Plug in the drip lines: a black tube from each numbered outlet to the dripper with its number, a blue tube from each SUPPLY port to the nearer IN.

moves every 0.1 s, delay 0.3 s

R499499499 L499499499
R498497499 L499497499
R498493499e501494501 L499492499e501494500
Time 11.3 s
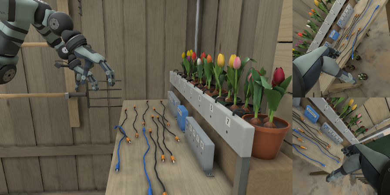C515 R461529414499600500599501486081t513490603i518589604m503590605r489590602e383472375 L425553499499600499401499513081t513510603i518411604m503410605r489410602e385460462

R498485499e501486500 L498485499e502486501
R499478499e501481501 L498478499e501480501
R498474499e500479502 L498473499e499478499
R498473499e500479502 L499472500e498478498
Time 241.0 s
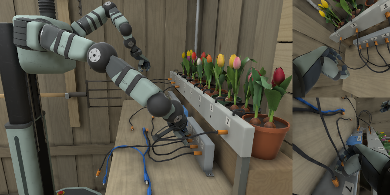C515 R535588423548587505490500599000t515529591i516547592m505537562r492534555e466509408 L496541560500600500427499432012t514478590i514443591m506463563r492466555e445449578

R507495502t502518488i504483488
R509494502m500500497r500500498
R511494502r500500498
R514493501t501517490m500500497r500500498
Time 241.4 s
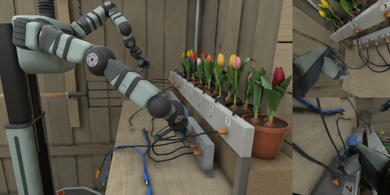C515 R535588423548588505490500599000t516531590i516546591m505537560r492534554e465511408 L496541560500600500427500432012t514478590i514443591m506463563r492466555e445449578

R515492501i503484490r500500498
R515493502
R517491502m500500498r500500498
R501501500500500500500
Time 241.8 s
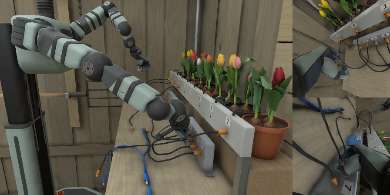C515 R537588423547588505489500599000t516532589i516545590m505537557r492534551e463516407 L496541560500600500427500432012t514478590i514443591m506463563r492466555e445450578

hold
Rm500501498r500501499
hold
hold
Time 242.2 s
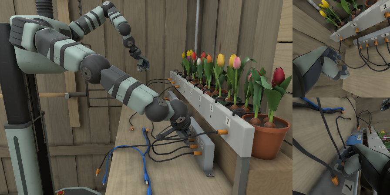C515 R537589423547588505489500599000t516532589i516545590m505537555r492534549e463517408 L495541560500600500427500432012t514478590i514443591m506463563r492466555e445450578

R501497501
R500497502r500501499
hold
R498498502
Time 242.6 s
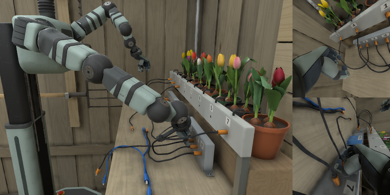C515 R537589423546589505489500599000t516532589i516545589m505538553r492535548e463517407 L496541560500600500427500432012t514478590i514443591m506463563r492466555e445450578

hold
R497498502
hold
R496496502t501515492i503486492
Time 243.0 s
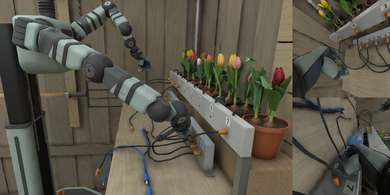C515 R537589423546589505489500599000t516532589i516545590m505538553r492536547e464516407 L497541560500600500427499432012t514478590i514443591m506463563r492466555e445450578

R491491503t500505497i501496497m500499504r500499503e510478501
R485488502500500501500t499495501i499507501m500500505r500497506e514461506
R480486499500502502500t498491500i498511500m500499508r500497506e514457510
R476484499500505502500t498490500i498512500r500499505
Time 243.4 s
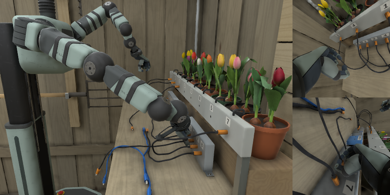C515 R537589423546588505489500599000t516532590i516545590m505538553r492536547e464515407 L497541560499600500427499432012t514478590i514443591m506463563r492466555e445449578

R473486500500510505500t499494500i499506500r500501503
R471490501500514507500m500500502
R471491504500516509500
R475490509500516509500
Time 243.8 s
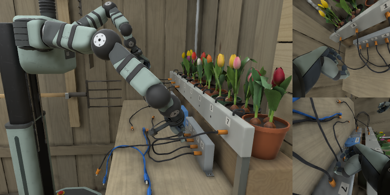C515 R530584423545589504492500600010t514524590i514555591m505536561r492533553e470496412 L497541560500600500427500432012t514478590i514443591m506463563r492466555e445449578

R484490516501516509500
R492491523502517509500t500501500
R495493530503517509500
R496496535503516508500
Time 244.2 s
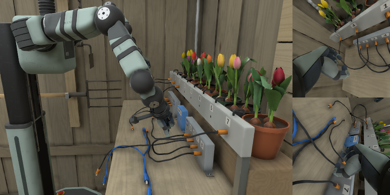C515 R519579424535594495515500599013t514521590i514557591m505536562r492534555e472480420 L497541560499600500427499432012t514478590i514443591m506463563r492466555e445449578

R496498536503516508500
R496499535504517508500
R496500534505517507500
R496501533505516507500
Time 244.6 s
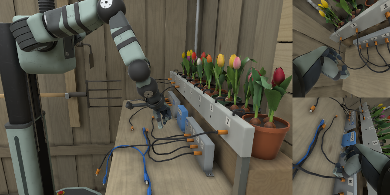C515 R516577436521597491539500592012t514522590i514557591m505536563r492534555e472471430 L497541560499600500427499432012t514478590i514443591m506463563r492466555e445449578

R496502534505516507500
R496503534505517506500
R496503534506517505500
R496503533507517505500
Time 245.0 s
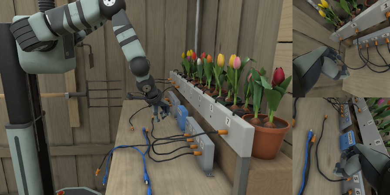C515 R515577451508600494560500580012t514522590i514557591m505536563r492534555e471467439 L497541560499600500427499432012t514478590i514443591m506463563r492466555e445449578

R495503532507517505500
R495504532507516505500
R496504532507516504500
R495504533508517504500
